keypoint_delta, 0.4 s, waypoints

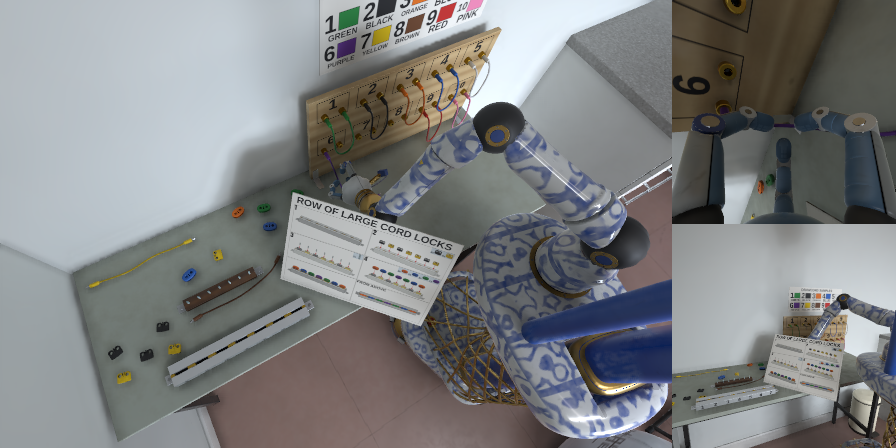R 57 926 573, -37 52 77, 7 84 -54, 26, tips 0 -21 133, 18 10 133, -18 10 132. Base. Camera 1016, 4 91 41, 100 -4 0

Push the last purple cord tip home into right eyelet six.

R511504506564575471533548448i500500500m500500500 B500500500
